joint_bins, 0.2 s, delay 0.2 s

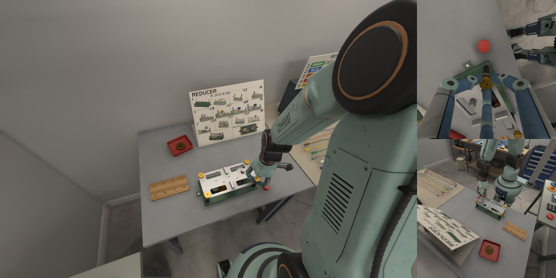R joints 11 18 136 3 21 -145, 325 -63 86, 0 0 -100, -67 74 0, 19, tips 0 -18 146, 15 9 146, -15 10 146. Torso joints 315. Base. Camera 46 197 715, 65 -11 -76, -17 -99 0

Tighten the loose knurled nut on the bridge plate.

128 128 128 128 127 220 7 128 129 127 126 127 126 130 126 127 128 128 128 128
